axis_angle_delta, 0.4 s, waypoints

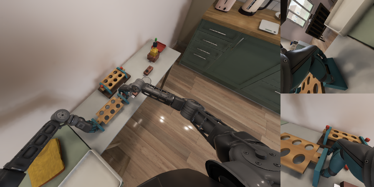R 569 -12 934, -16 30 -94, 88 48 1, 39, tips 13 9 124, 14 81 125, 6 44 73, -10 41 65. L 423 258 932, 17 -30 -94, 88 47 1, 40, tips 17 -9 125, 16 -84 126, 7 -44 74, -10 -40 66. Base. Camera 217 -23 1655, 40 -16 -90, -38 -92 0

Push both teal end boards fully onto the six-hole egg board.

right position: -0.7 1.1 -0.1; rotation: -0.55 0.84 -0.01 0.6; gripper: 1.7; thumb: 0.2 1.5 0.0; index: 0.1 -1.7 -0.1; middle: 0.0 0.0 -0.5; ring: 0.0 0.0 -0.4
left position: 0.6 -1.1 0.0; rotation: -0.65 -0.65 0.39 0.3; gripper: 3.9; thumb: -0.3 0.0 0.0; index: -0.2 0.0 0.0; middle: 0.0 0.0 -0.1; ring: 0.0 -0.1 -0.1
